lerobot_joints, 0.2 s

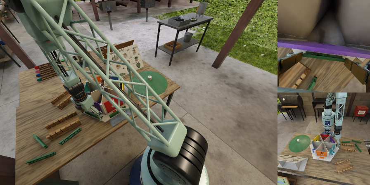R joints -18 49 120 3 11 75, 648 199 43, -1 1 -100, -87 -50 0, 176. Torso joints 160. Base. Camera 43 162 848, 53 -40 -74, -61 -80 0
{"j1.pos": -17.6, "j2.pos": 49.5, "j3.pos": 120.2, "j4.pos": 3.1, "j5.pos": 10.7, "j6.pos": 74.7, "grip.pos": 100, "t1.pos": 160.3, "forward.pos": 0.0, "left.pos": 0.0, "turn_left.pos": 0.0}

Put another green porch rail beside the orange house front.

{"j1.pos": -17.8, "j2.pos": 47.2, "j3.pos": 120.5, "j4.pos": 2.6, "j5.pos": 12.6, "j6.pos": 75.4, "grip.pos": 77, "t1.pos": 160.5, "forward.pos": 0.0, "left.pos": 0.2, "turn_left.pos": 0.0}
